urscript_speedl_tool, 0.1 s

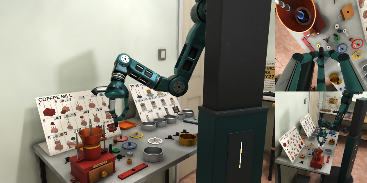R -89 275 884, 0 100 0, 33 0 94, 8, tips 0 -16 152, 14 8 151, -5 3 151. Base. Camera 481, 0 18 98, 100 2 0

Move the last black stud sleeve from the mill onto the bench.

speedl(in_tool([-0.037, 0.074, 0.222, 0.01, -0.02, 0.33]), a=5)
rq_move(255)
set_thumb([0.000, 0.000, 0.000])
set_index([0.000, 0.000, 0.000])
set_middle([0.000, 0.000, 0.000])
set_base([0.000, 0.000, 0.00])
